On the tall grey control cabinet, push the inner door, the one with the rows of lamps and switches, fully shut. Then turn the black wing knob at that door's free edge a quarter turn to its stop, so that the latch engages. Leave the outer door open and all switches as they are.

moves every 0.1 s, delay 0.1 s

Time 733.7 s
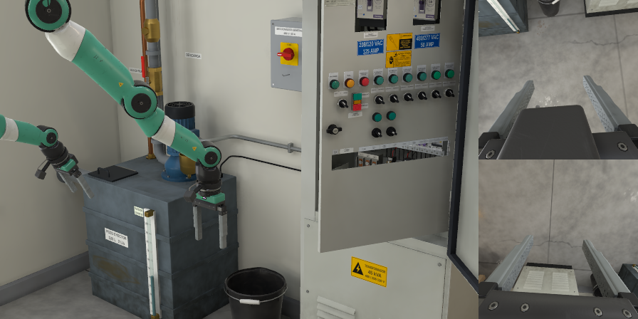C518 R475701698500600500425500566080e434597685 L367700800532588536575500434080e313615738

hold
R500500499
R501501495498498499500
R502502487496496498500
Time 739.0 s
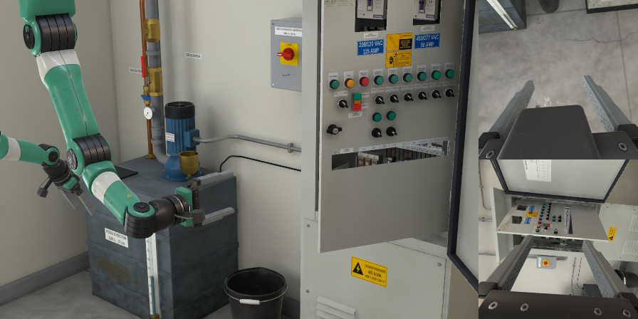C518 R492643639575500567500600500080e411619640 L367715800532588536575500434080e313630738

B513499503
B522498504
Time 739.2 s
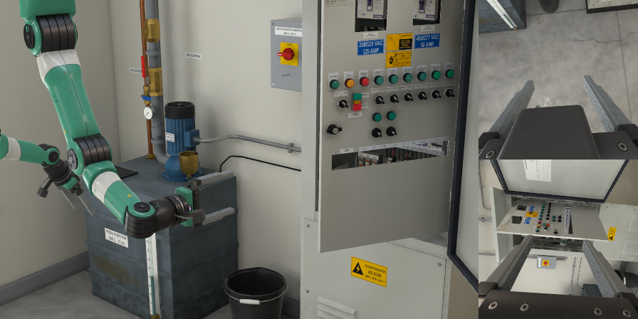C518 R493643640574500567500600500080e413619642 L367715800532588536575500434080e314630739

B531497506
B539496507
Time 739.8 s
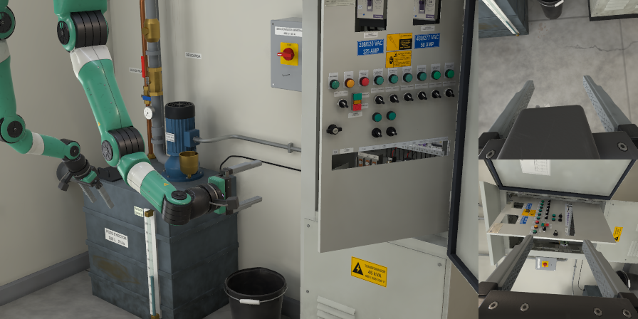C518 R513643663572500569500600500080e435619664 L383715819530588537578500437080e333630758

B566494513
B569494513
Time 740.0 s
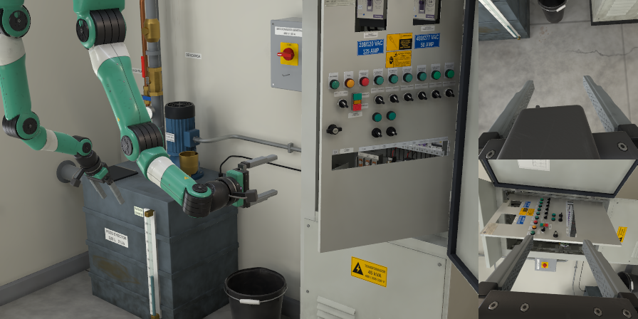C518 R524643676571500571500600500080e446619675 L391715829530588538579500438080e342630767

B571494513
B571494514
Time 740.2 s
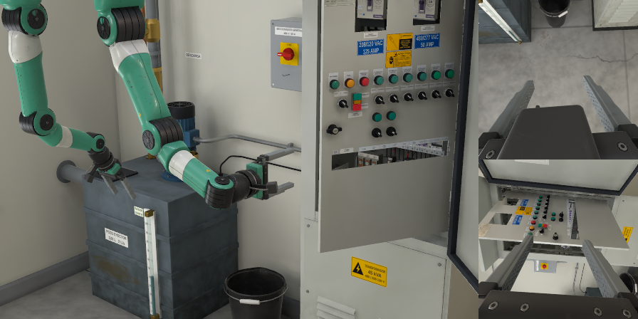C518 R535643690569500572500600500080e457619688 L399715840529588538580500440080e352630777

B571494514
B570494514
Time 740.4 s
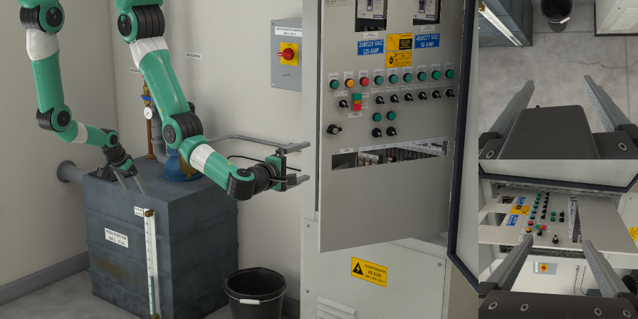C518 R547643704568500573500600500080e469619701 L407715852528588539581500442080e362630788

B568494513
B564494512
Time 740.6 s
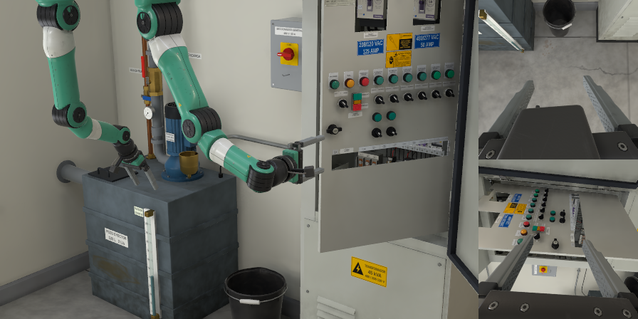C518 R558643719566500575500600500080e480619713 L415715864527588540582500443080e371630798

B559495511
B554495511
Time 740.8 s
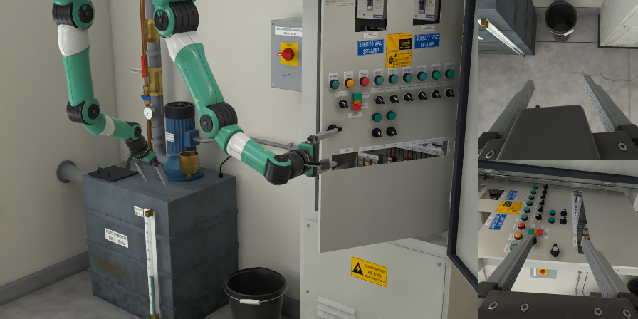C518 R567643732565500576500600500080e489619724 L422715874527588540583500445080e378630808

B549496510
B542496508
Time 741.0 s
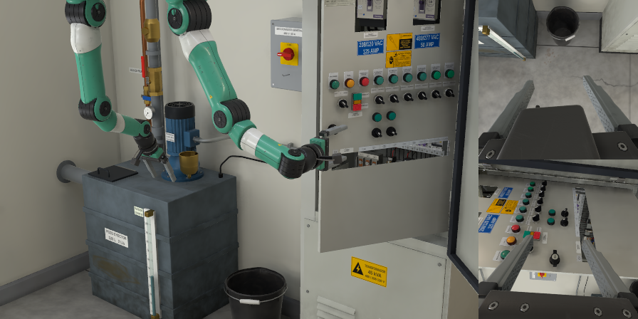C518 R575643743564500577500600500080e496619734 L428715883526588540584500446080e385630816

B534497506
B526497505
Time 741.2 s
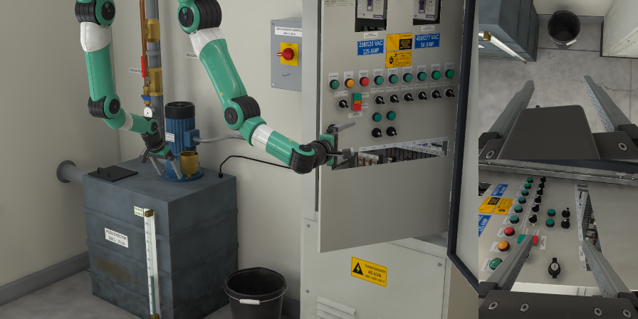C518 R581643752563500578500600500080e502619741 L432715890526588541585500447080e389630821

B518498504
B510499502
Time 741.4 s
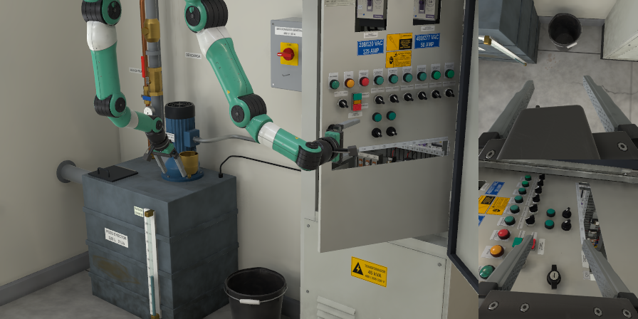C518 R584643757562500578500600500080e505619745 L434715894525588541585500448080e392630825

hold
hold
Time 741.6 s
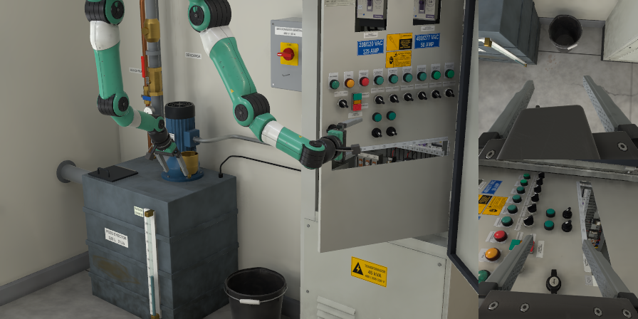C518 R585643759562500578500600500080e505619745 L435715896525588541585500448080e392630825

hold
hold
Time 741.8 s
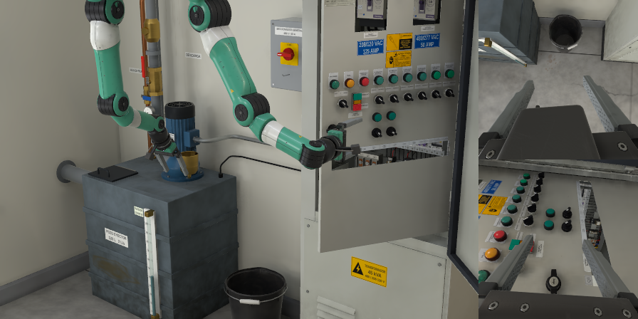C518 R585643758562500578500600500080e505619745 L435715895525588541585500448080e392630825

hold
R491500512500495500472
R481500525500489500500
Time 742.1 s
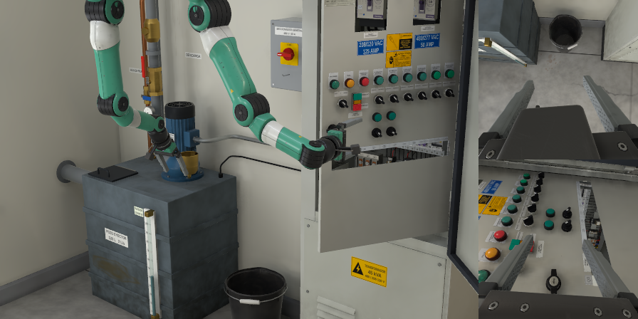C518 R585643758562500578500600500080e505620746 L435715895525588541585500448080e392630825

R474500536500487500500
R473499538500488500500
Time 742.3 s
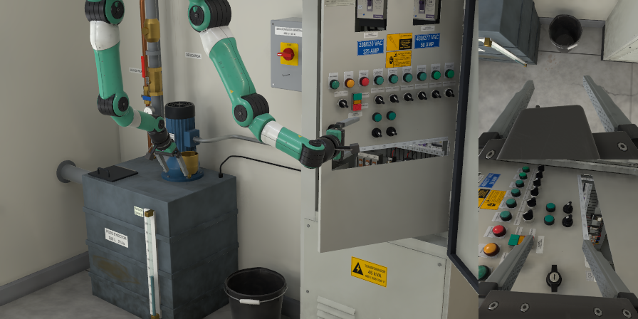C518 R581643764556500583500600500071e503621748 L435715895525588541585500448080e392630825

R478499536500492500500
R484499532
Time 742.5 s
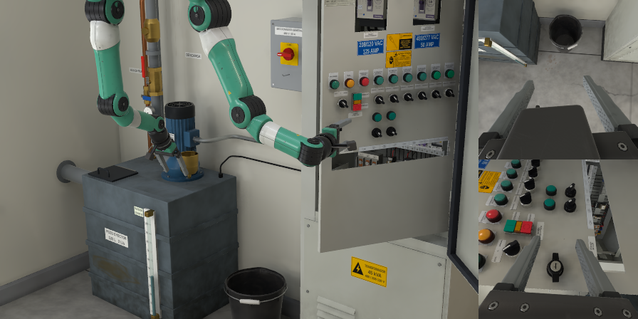C518 R576642771550501587499600500052e500624752 L435715895525588541585500448080e392630825

R487500533
R486500540
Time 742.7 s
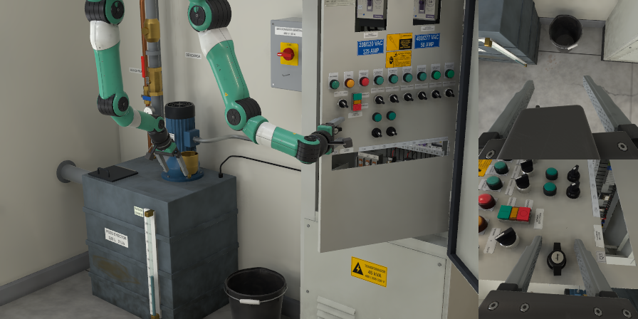C518 R573642776548501588499600499052e496626757 L435716895525588541585500448080e392630825

R485500550
R485500557
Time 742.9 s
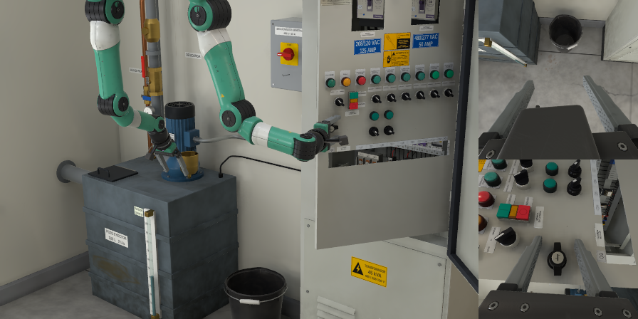C518 R571642784548501588499600500052e491628762 L435715895525588541585500448080e392630825

R487500562
R488500564
